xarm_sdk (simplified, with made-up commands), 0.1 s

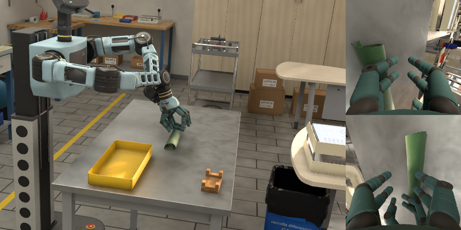R 580 -23 79, 39 -1 -92, -92 1 -40, 47, tips 19 -32 131, 19 31 131, -19 31 132, -19 -31 131. L 607 76 52, 74 -2 -67, 67 -1 74, 19, tips 19 17 131, 19 -18 131, -19 -17 131, -19 17 131. Base. Camera 850 -1814 728, -15 94 -31, 98 18 7
right.set_servo_cartesian([580.0, -22.6, 78.6, -156.7, -0.2, -90.9])
right.set_gripper_position(357)
right.move_thumb(18.5, -31.8, 131.0)
right.move_index(18.6, 31.3, 131.1)
right.move_middle(-18.6, 31.0, 131.5)
right.move_ring(-18.6, -31.2, 131.1)
left.set_servo_cartesian([606.8, 76.3, 51.7, 132.1, 0.1, 88.9])
left.set_gripper_position(141)
left.move_thumb(18.7, 17.0, 131.0)
left.move_index(18.6, -17.7, 131.1)
left.move_middle(-18.6, -17.0, 131.3)
left.move_ring(-18.6, 17.3, 130.9)
base.move(0.0, 0.0, 0.0)

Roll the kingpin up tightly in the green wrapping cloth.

right.set_servo_cartesian([575.3, -11.1, 75.4, -166.4, -0.4, -89.9])
right.set_gripper_position(376)
right.move_thumb(18.5, -32.9, 130.9)
right.move_index(18.6, 33.4, 130.9)
right.move_middle(-18.6, 32.9, 131.3)
right.move_ring(-18.6, -33.1, 131.0)
left.set_servo_cartesian([606.8, 76.6, 48.8, 131.9, 0.1, 88.8])
left.set_gripper_position(168)
left.move_thumb(18.7, 17.3, 131.1)
left.move_index(18.6, -20.7, 132.1)
left.move_middle(-18.6, -21.6, 132.3)
left.move_ring(-18.6, 17.4, 131.0)
base.move(-0.2, -0.2, 0.0)
